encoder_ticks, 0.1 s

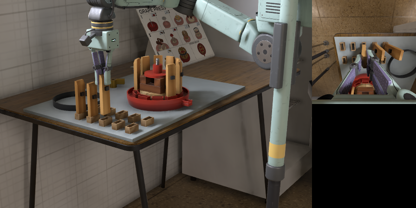R joints 0 110 -84 95 -70 94 -4, 554 394 158, 0 0 -100, 98 19 0, 11. Torso joints 571. Camera -679 1269 554, 72 -63 -30, -66 -75 -1
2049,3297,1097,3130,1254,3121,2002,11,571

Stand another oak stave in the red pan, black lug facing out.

2076,3339,1122,3110,1297,3147,2090,0,571
